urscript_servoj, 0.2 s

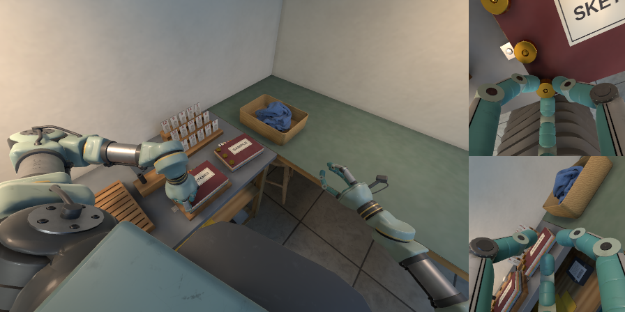R joints 31 38 -52 93 -28 12 -117, 587 -80 141, 64 77 -2, 6 -8 -99, 26, tips 0 -21 146, 18 10 146, -18 11 146. L joints 41 73 -66 140 -149 103 21, 280 319 70, -1 0 -100, 98 -21 -1, 16, tips 0 15 146, 15 -9 146, -14 -7 146. Torso joints 374. Base. Head 28 48. Camera 94 37 647, 59 31 -75, 46 -89 0
servoj([0.5390, 0.6696, -0.9134, 1.6208, -0.4897, 0.2031, -2.0430]) # right
rq_move(208) # right
set_thumb([0.000, -0.021, 0.146]) # right
set_index([0.018, 0.010, 0.146]) # right
set_middle([-0.018, 0.011, 0.146]) # right
servoj([0.7194, 1.2687, -1.1598, 2.4393, -2.5937, 1.7981, 0.3646]) # left
rq_move(226) # left
set_thumb([0.000, 0.015, 0.146]) # left
set_index([0.015, -0.009, 0.146]) # left
set_middle([-0.014, -0.007, 0.146]) # left
set_torso([0.374])
set_base([0.000, 0.000, 0.0000])
set_head([0.4828, 0.8442])

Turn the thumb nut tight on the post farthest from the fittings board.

set_thumb([0.000, -0.022, 0.146]) # right
servoj([0.7972, 1.2852, -1.2507, 2.4380, -2.5668, 1.7474, -0.2081]) # left
rq_move(252) # left
set_thumb([0.000, 0.002, 0.139]) # left
set_index([-0.001, 0.004, 0.135]) # left
set_middle([0.004, -0.001, 0.136]) # left
set_base([0.000, 0.000, -0.0001])
set_head([0.4813, 0.8443])
